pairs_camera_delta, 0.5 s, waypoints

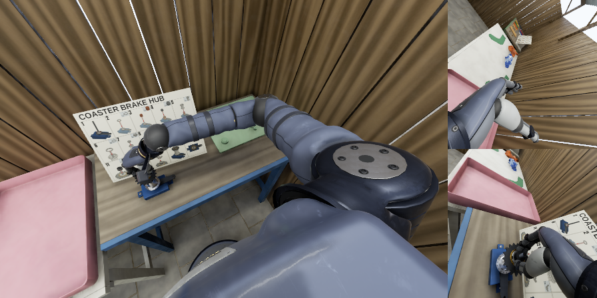R -286 87 592, -4 58 82, -100 -7 0, 17, tips 15 28 124, 23 60 125, 6 61 126, -10 42 57, -22 41 51. L -610 98 150, -60 -69 41, 75 -66 -2, 96, tips 15 12 123, 21 -106 124, 4 -106 125, -13 -107 122, -28 -104 102. Base. Head -36 55. Camera 1518, 0 -58 -82

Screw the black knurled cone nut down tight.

R: position x=+1 y=+0 z=+0 rotation rx=+0.0 ry=+4.6 rz=+5.5 grip=-15 thumb thumb_x=+3 thumb_y=+20 thumb_z=-6 index index_x=-1 index_y=-10 index_z=-3 middle middle_x=+0 middle_y=-13 middle_z=-5 ring ring_x=+0 ring_y=+1 ring_z=-1 little little_x=+1 little_y=-1 little_z=+0 | L: position x=+1 y=-1 z=+0 | base forward=+0 left=+0 turn_left=+0.0 | head pan=+0.1 tilt=+0.0
